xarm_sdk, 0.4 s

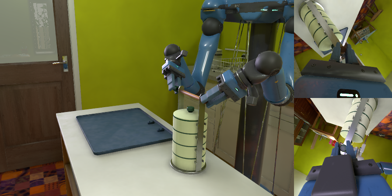R 588 -99 289, 60 52 -61, -80 34 -50, 23. L 669 96 291, 25 -75 -62, 70 -30 65, 20. Base. Camera 1426 502 533, -72 -65 -27, -67 74 0
right.set_servo_cartesian([588.2, -98.9, 289.1, -140.4, 38.2, -86.2])
right.set_gripper_position(204)
left.set_servo_cartesian([669.2, 96.3, 290.8, 133.6, 26.6, 41.8])
left.set_gripper_position(185)
base.move(0.0, 0.0, 0.0)

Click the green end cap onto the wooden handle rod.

right.set_servo_cartesian([593.3, -86.7, 287.6, -140.4, 38.7, -86.2])
right.set_gripper_position(0)
left.set_servo_cartesian([669.1, 96.3, 290.8, 133.5, 26.6, 41.7])
left.set_gripper_position(2)
base.move(0.0, -0.2, 0.0)
